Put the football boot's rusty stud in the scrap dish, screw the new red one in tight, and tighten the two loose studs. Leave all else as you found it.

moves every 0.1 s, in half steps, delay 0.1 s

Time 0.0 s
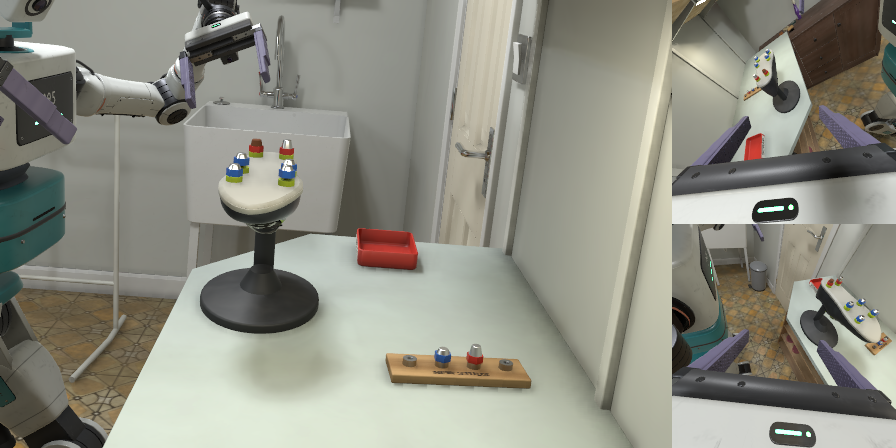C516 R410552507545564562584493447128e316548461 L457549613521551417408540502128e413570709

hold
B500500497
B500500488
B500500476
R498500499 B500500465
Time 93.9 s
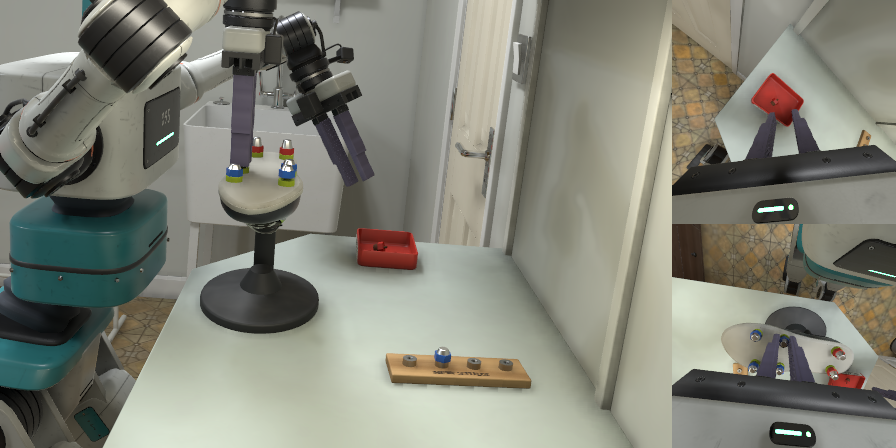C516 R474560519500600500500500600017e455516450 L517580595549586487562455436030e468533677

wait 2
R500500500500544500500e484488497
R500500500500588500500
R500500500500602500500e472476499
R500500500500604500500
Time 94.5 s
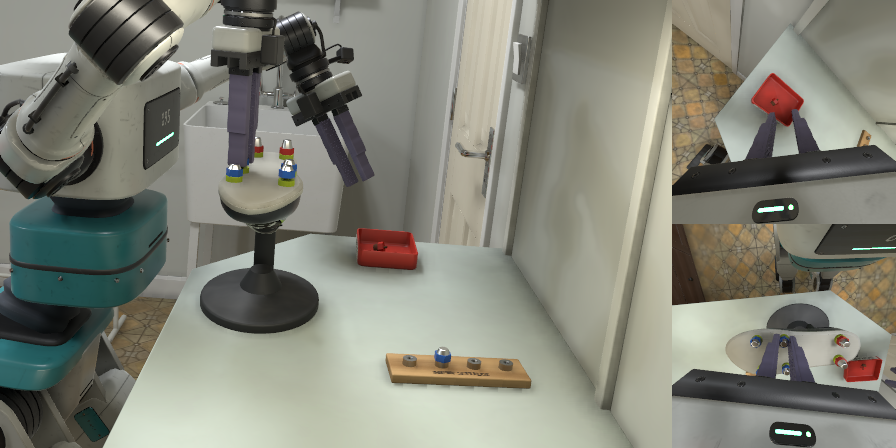C516 R474560519500600500541500591017e451513450 L517580595549586487562455436030e468533677

R500500500500604500500e472476502
R498500499500604500500
R498500499500604500500e470474504
R498500499500604500500
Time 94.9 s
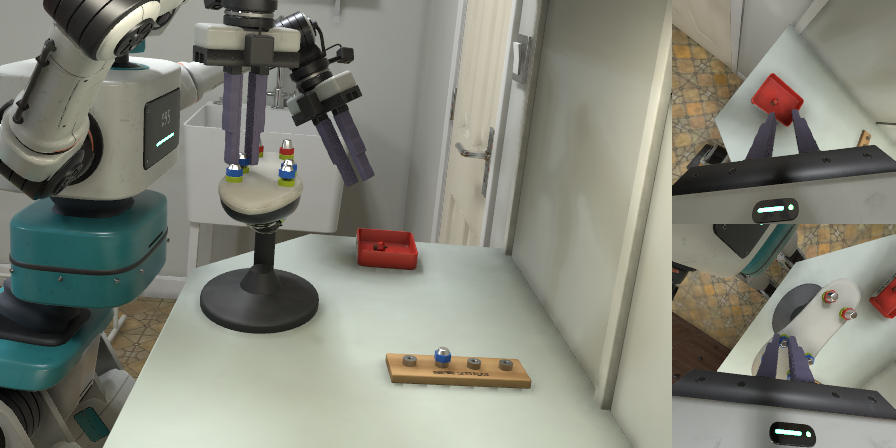C516 R474560519500600500594500533017e445507451 L518580595549586487562455436030e468533677

R498500499498604499500e469474508
R498500499500604500500
R498500499500604500500e482486506
R498500499499604502500e495496503
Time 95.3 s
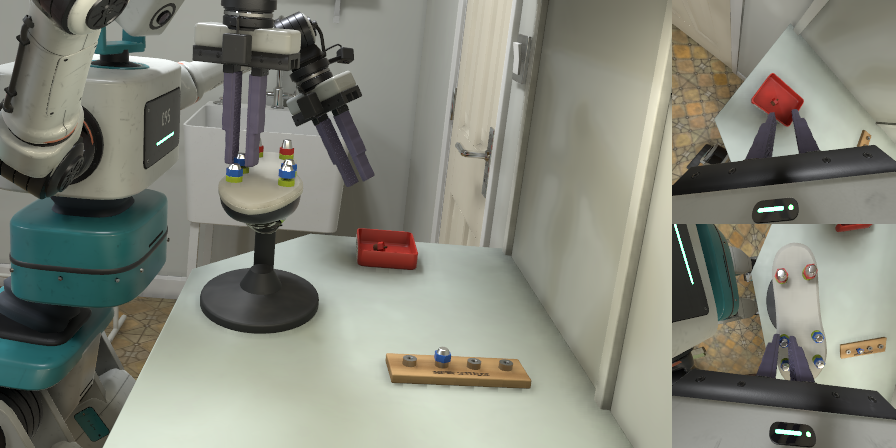C516 R474560519500600501589500455017e439503453 L518580595549586487562455436030e468533677

R498500499499604502500e495496503
R498500499500604500500e497498500
R498500499500604500500e501500498
R498500499499604502500e502500501
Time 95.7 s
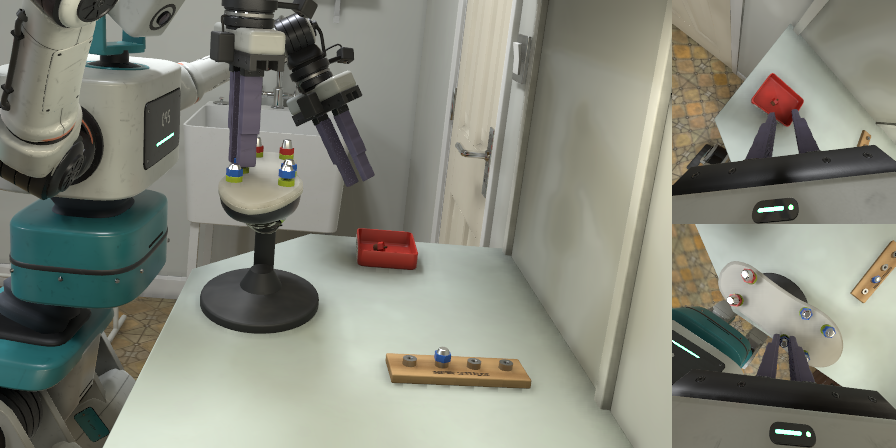C516 R474560519500600500530500404017e439502453 L518580595549586487562455436030e468533677

R497500500499604502500e502500501
R497500500500604500500e503502497
R497500500500604500500e503504497
R497500500502604501500e499498502
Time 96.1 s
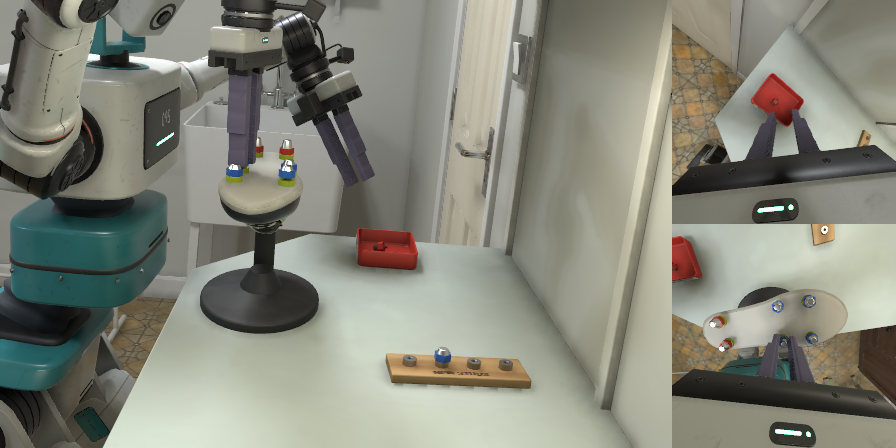C516 R474560519501600500452501412017e439503453 L518580595549586487562455436030e468533677

R497500500500604503500e499498502
R497500500500598500500
R497500500500560500500
hold
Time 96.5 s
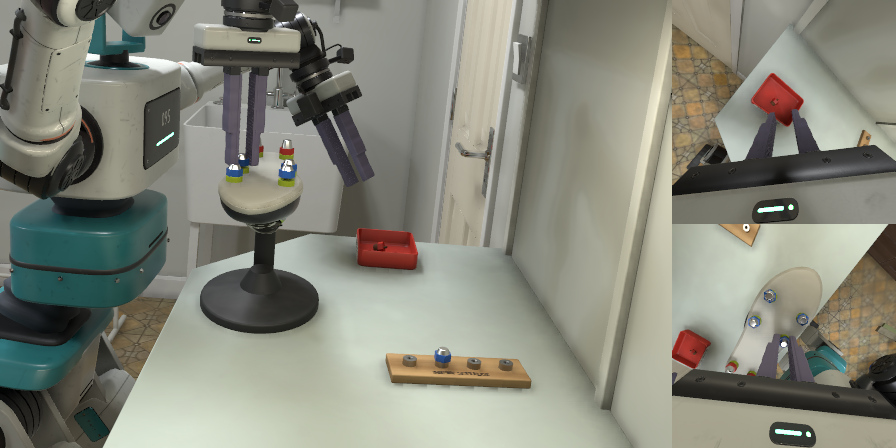C516 R474560519501600500405501468017e437501453 L518580595549586487562455436030e468533677

hold
hold
R499500502500500500511
hold
hold
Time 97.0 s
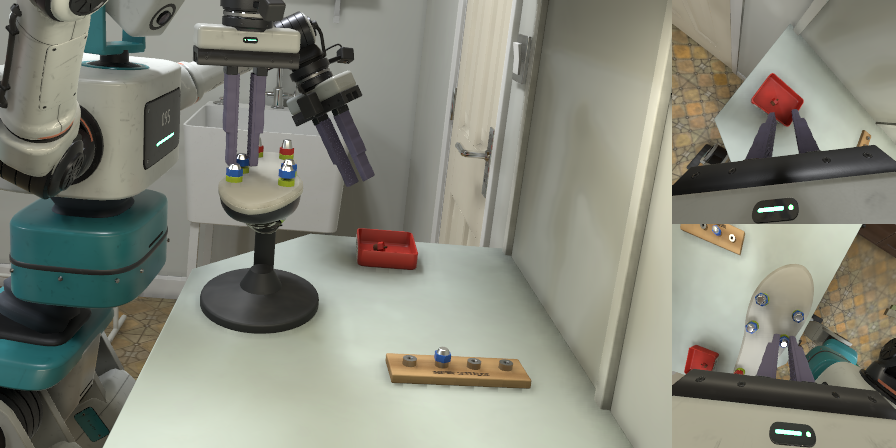C516 R474560519501600500404501472017e437501454 L518580595549586487562455436030e468533677

hold
hold
R500500500
R500500500500474500500
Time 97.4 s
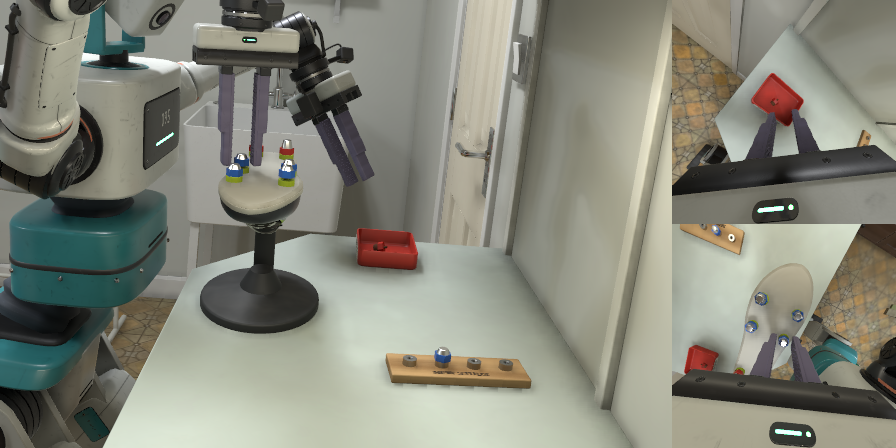C516 R474560519501600500404501471028e437501454 L517580595549586487562455436030e468533677

R500500500500432500500
R501500498499406502500
R501500498500398500500
R500500500500396500500
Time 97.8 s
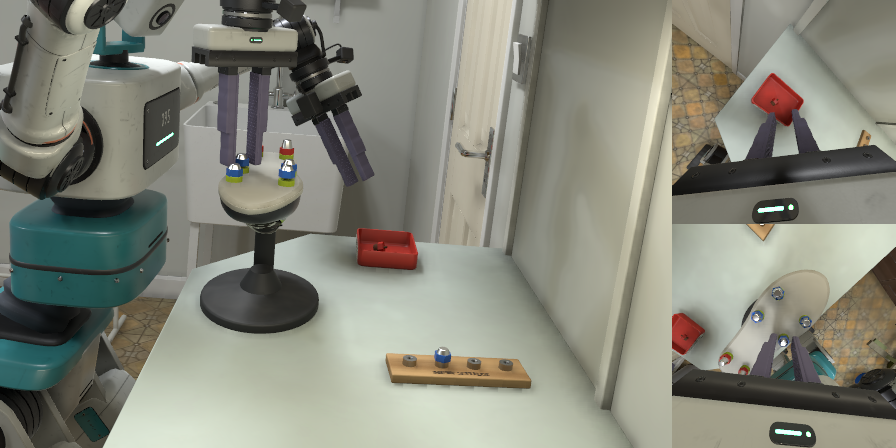C516 R474560519500600500426500433028e441504452 L517580595549586487562455436030e468533677

R500500500500394500500e526522494
R502500501500396500500
R500500500500396500500
R500500500500396500500
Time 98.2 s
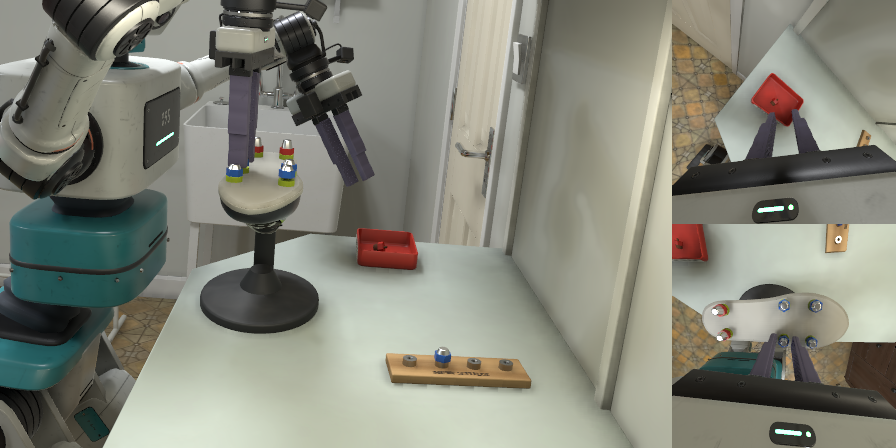C516 R474560519500600500497500400028e448510450 L517580595549586487562455436030e468533677

R500500500500396500500e523522498
R500500500500396500500
R499500502500396500500
R500502500500396500500e524522502
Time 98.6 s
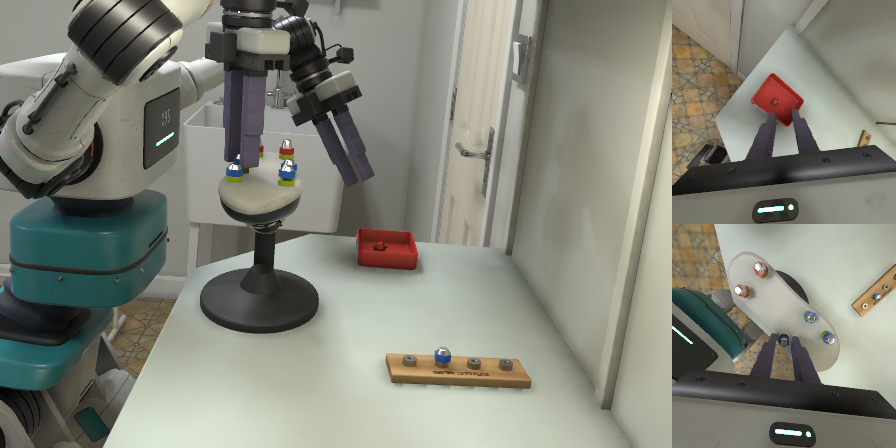C516 R474560519500600500577500436028e455517450 L517580595549586487562455436030e468533677

R500502500499396502500e509508502
R500500500499396502500e502500501
R500498500500396500500e500500500
R500500500500396500500e497498497
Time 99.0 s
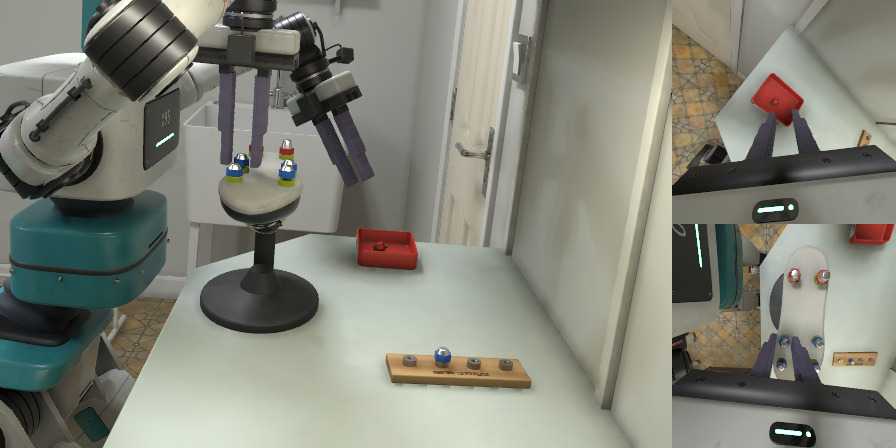C516 R474560519500600500599500511028e457518450 L517580595549586487562455436030e468533677

R500502500500396500500e498498499
R500500500500396500500e501502498
R500500500500394500500e500500500
R500500500500394500500e502502501
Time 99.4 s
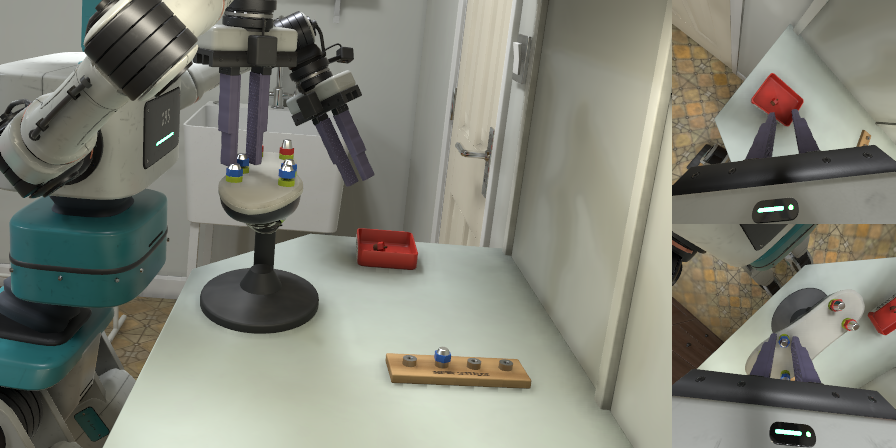C516 R474560519500600500569500572028e457518450 L517580595549586487562455436030e468533677

R500500500500396500500e500500500
R500500500500396500500e500500500
R500500500500396500500e503502500
R500500500500396500500e502500501
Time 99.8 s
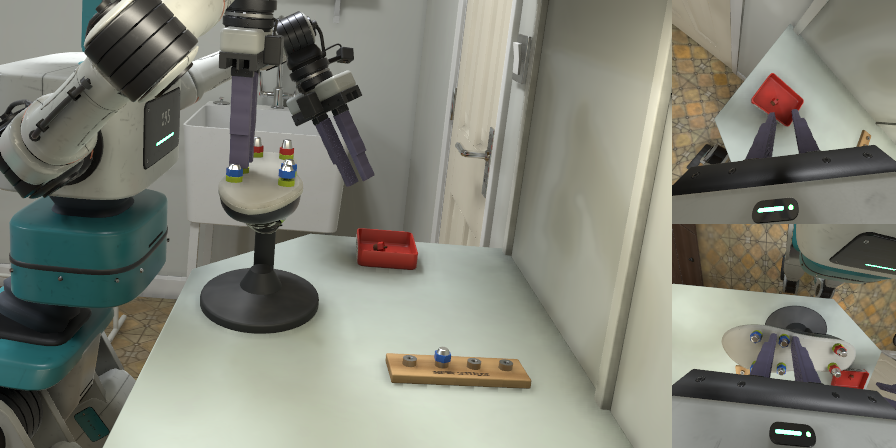C516 R474560519500600500485500599028e457519450 L517580595549586487562455436030e468533677

R500500500500396500500e504504501
R500500500500420500500
R500500500498462499500
hold
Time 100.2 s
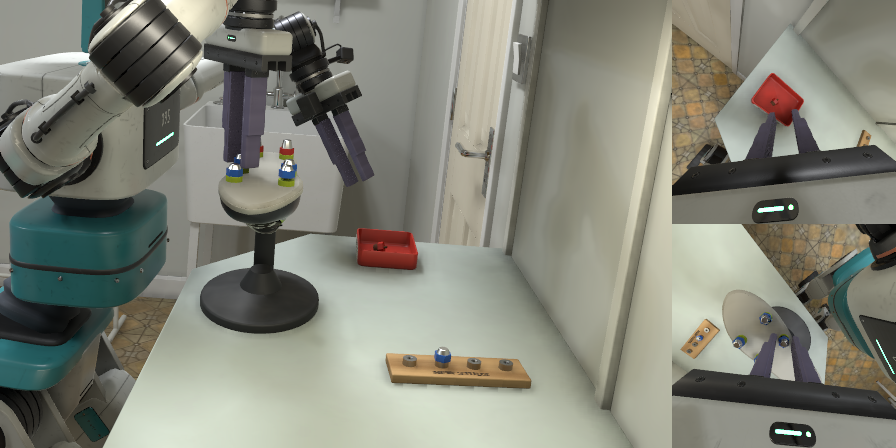C516 R474560519500600500430499571028e458520450 L517580595549586487562455436030e468533677

R500500500500500500500
R500500500500500500483
hold
hold
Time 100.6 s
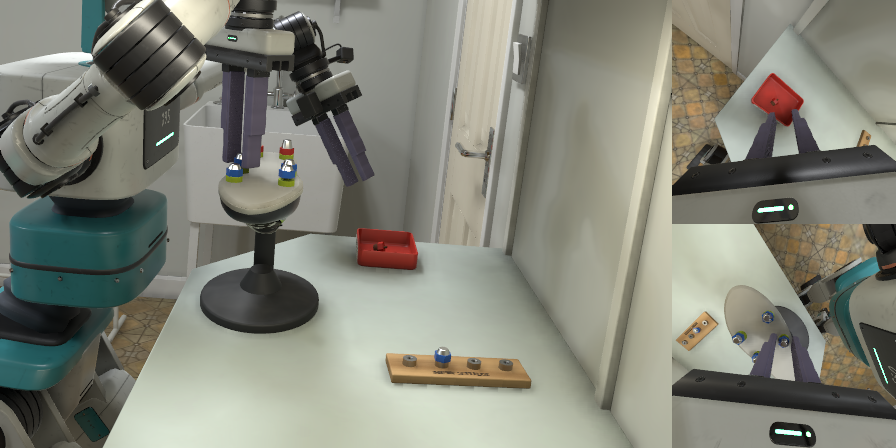C516 R474560519500600500427500568024e459520451 L517580595549586487562455436030e468533677

hold
hold
R500500500500500500493
R500500500500524500504
R500500500500568500500e481482497
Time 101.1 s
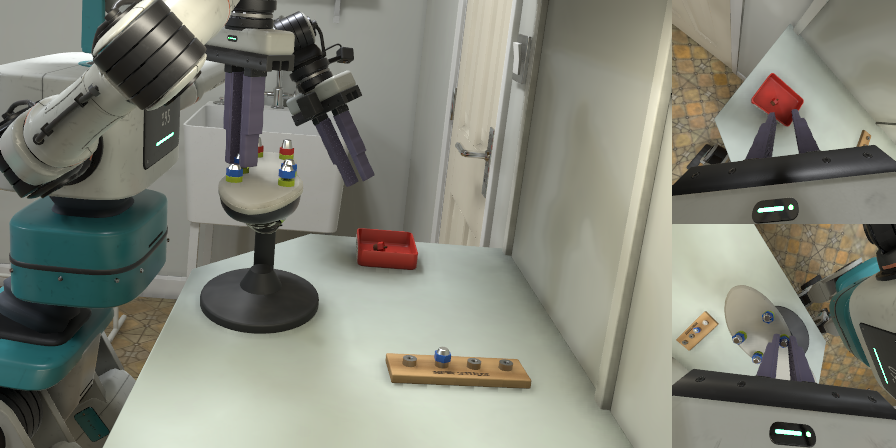C516 R474560519500600500428500570017e459520451 L517580595549586487562455436030e468533677

R500500500500596500500
R500500500500604500500e473474498
R500500500500604500500
R500500500500604500500e472476499
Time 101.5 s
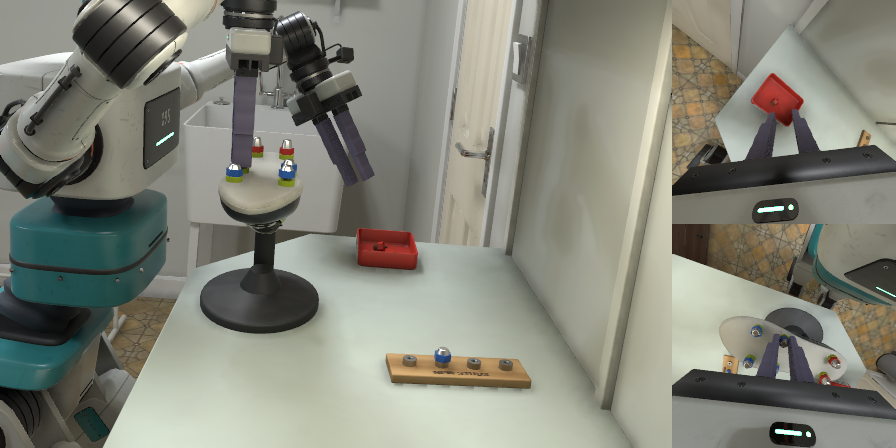C516 R474560519500600500502500600017e453514450 L517580595549586487562455436030e468533677

R500500500500604500500
R500500500500604500500e472476502
R500500500500604500500
R498500499500604500500e472474505
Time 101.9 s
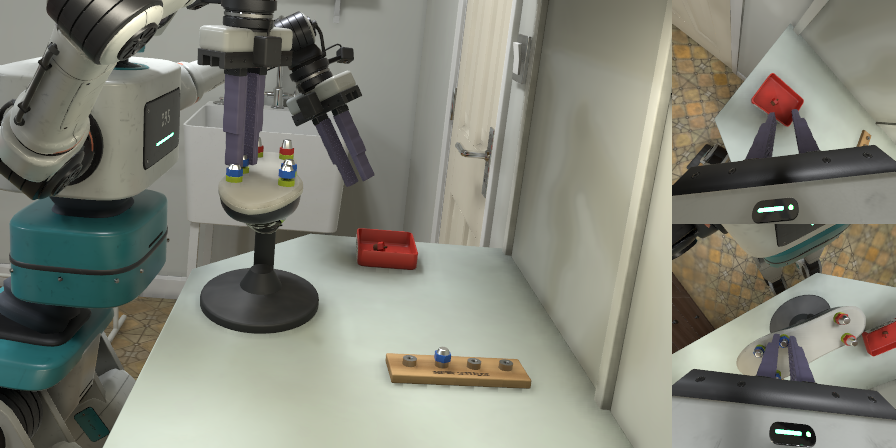C516 R474560519500600500566500575017e448510451 L517580595549586487562455436030e468533677

R498500499500604500500
R498500499500604500500e469474508
R498500499500604500500
R498500499499604502500e482484508
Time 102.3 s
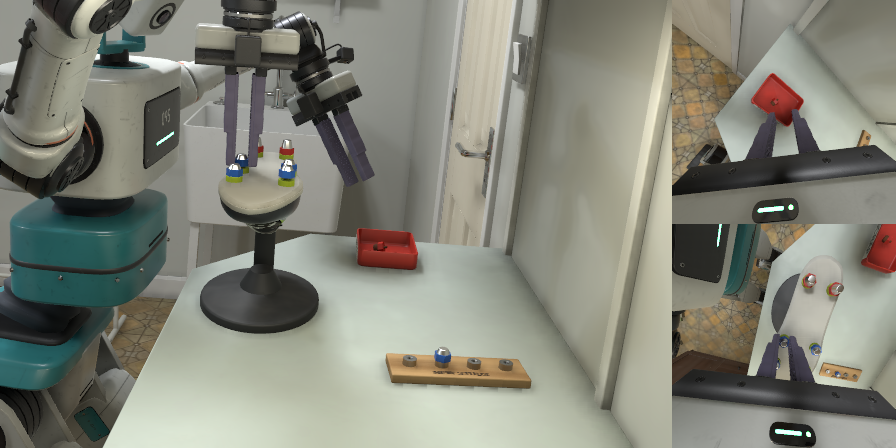C516 R474560519500600501600500504017e442505452 L518580595549586487562455436030e468533677

R498500499499604502500e493494505
R498500499500604500500e497500500
R498500499500604500500e501502498
R498500499500604500500e504502498
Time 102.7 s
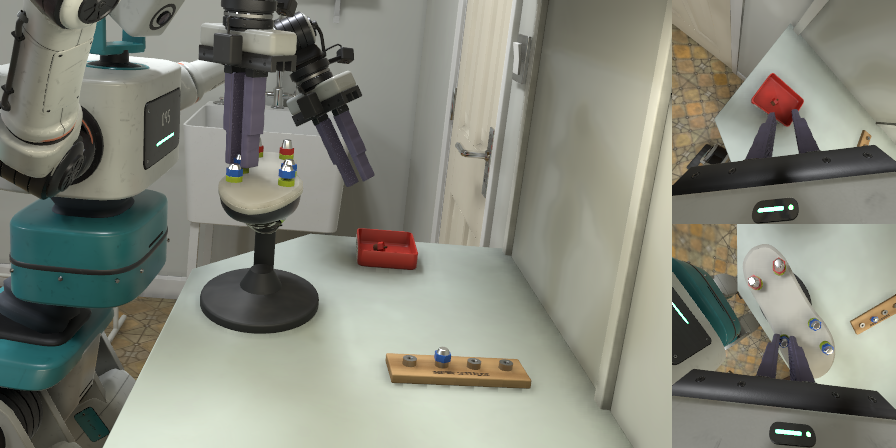C516 R474560519500600500572500431017e439503453 L518580595549586487562455436030e468533677

R498500499499604502500e499498502
R498500499499606502500e497498503
R498500499500606500500e501502498
R497500500500604500500e501502498
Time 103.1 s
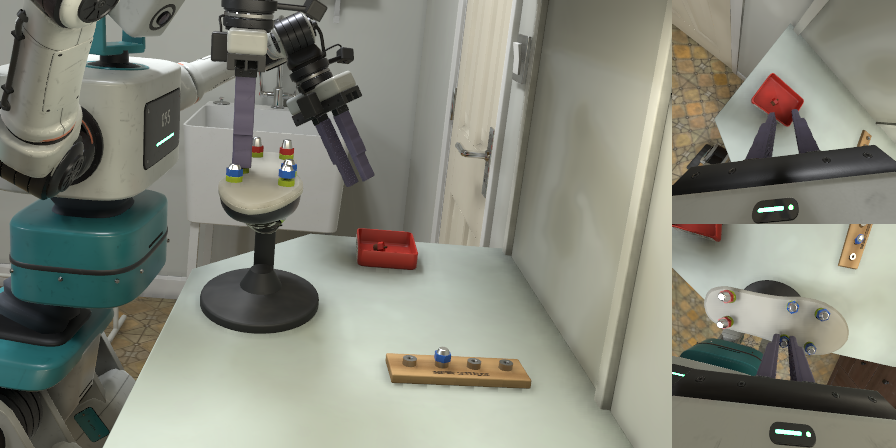C516 R474560519500600500500500400017e439502453 L518580595549586487562455436030e468533677

R497500500502604501500e500500500
R497500500502604501500e503500500
R497500500500604500500e499498502
R497500500499604502500e495496503
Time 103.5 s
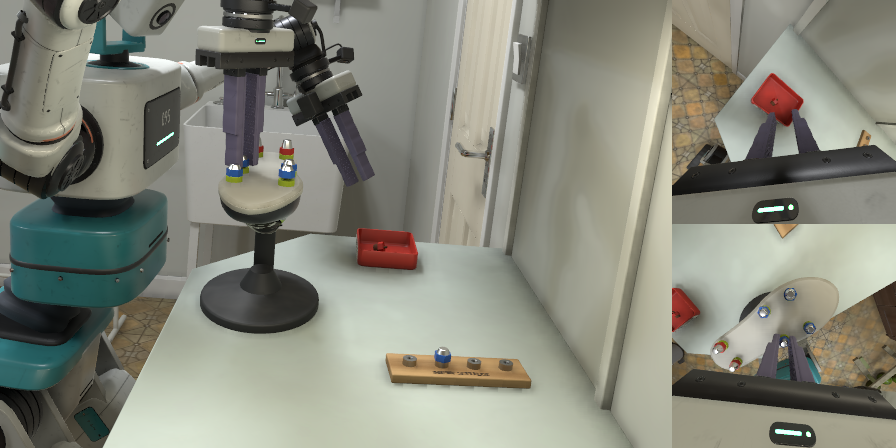C516 R474560519501600500421501438017e439502453 L518580595549586487562455436030e468533677

R497500500500580503500
R497500500502538501500
hold
hold
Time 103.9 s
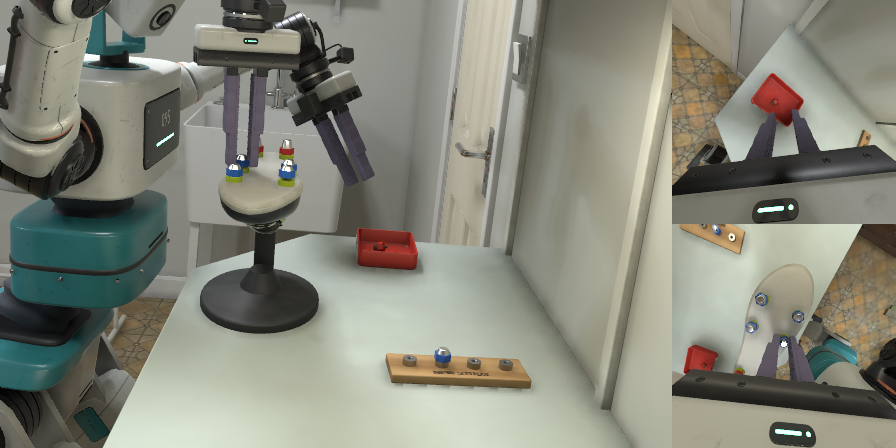C516 R474560519500600500404500471017e437502453 L518580595549586487562455436030e468533677

R499500502500500500511
hold
hold
hold
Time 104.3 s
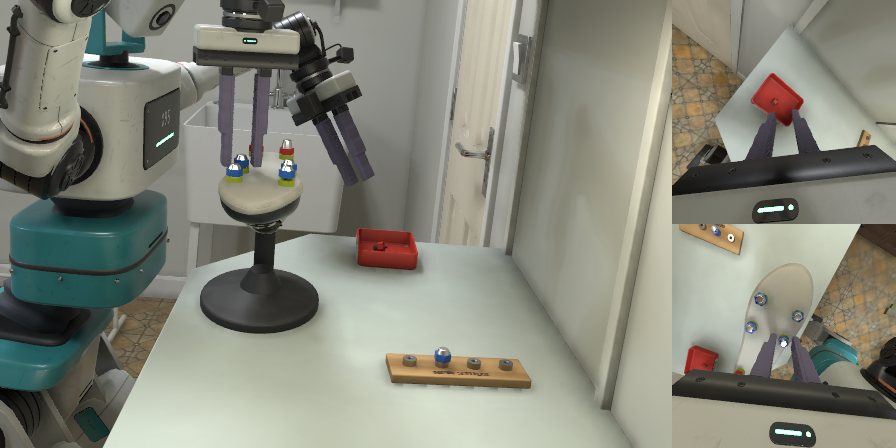C516 R474560519500600500404500472028e437501454 L517580595549586487562455436030e468533676

R501500498500490500500
R500500500500454500500
R500500500500416500500
R500500500500398500500
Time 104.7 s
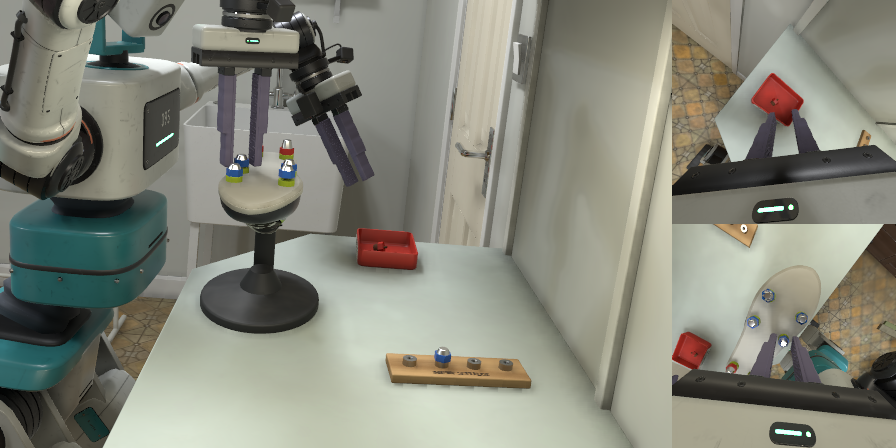C516 R474560519500600500414500449028e439503453 L517580595549586487562455436030e468533676

R501500498500396500500e528522492
R500500500500396500500
R500500500500396500500
R500500500500396500500
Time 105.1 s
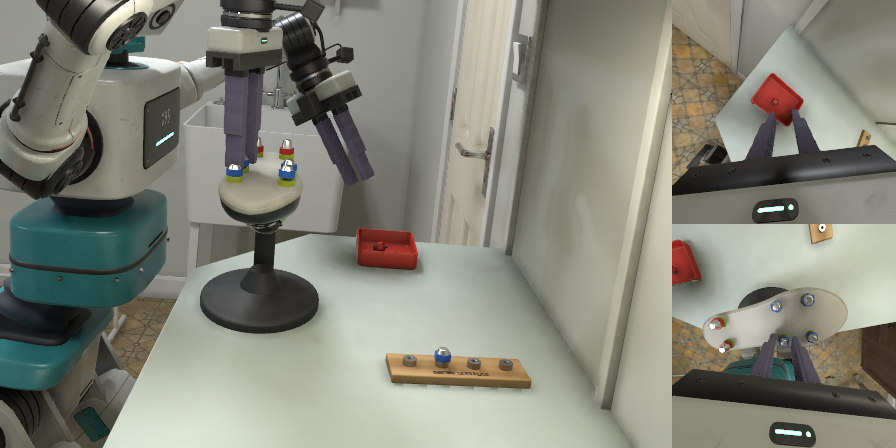C516 R474560519500600500487500401028e447510450 L517580595549586487562455436030e468533677

R500500500500396500500e525522498
R500500500500396500500
R500500500500396500500
R500500500500396500500e523522501
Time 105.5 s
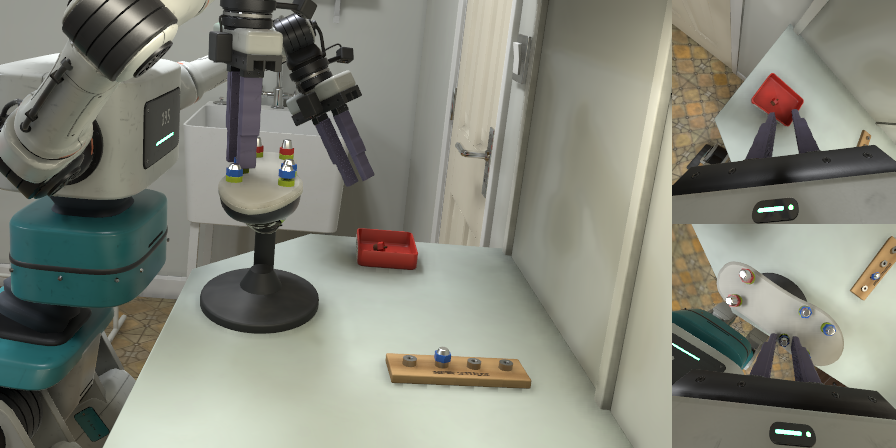C516 R474560519500600500562500422028e453515450 L517580595549586487562455436030e468533677

R500500500500396500500
R500500500500396500500e516512503
R500502500500396500500e509506502
R499502502500396500500e502500501
